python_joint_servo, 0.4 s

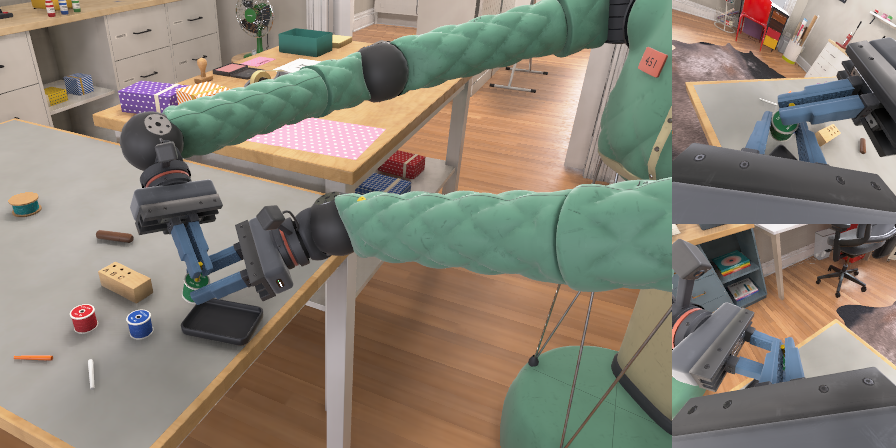R joints 78 5 -74 42 125 -75 92, 991 177 149, -24 79 -56, 92 37 13, 6. L joints 90 38 -110 97 7 -55 -63, 995 170 117, 94 0 -34, 8 -97 24, 34. Torso joints 619. Camera 960 813 573, -21 -84 -50, -97 23 1
right.servo_j([1.356, 0.081, -1.285, 0.733, 2.174, -1.309, 1.602])
right.gripper.move(0.006)
left.servo_j([1.566, 0.668, -1.928, 1.690, 0.118, -0.962, -1.103])
left.gripper.move(0.034)
torso.move(0.619)

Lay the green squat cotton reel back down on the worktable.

right.servo_j([1.361, 0.085, -1.282, 0.749, 2.172, -1.310, 1.618])
right.gripper.move(0.000)
left.servo_j([1.566, 0.668, -1.928, 1.688, 0.119, -0.961, -1.103])
left.gripper.move(0.024)
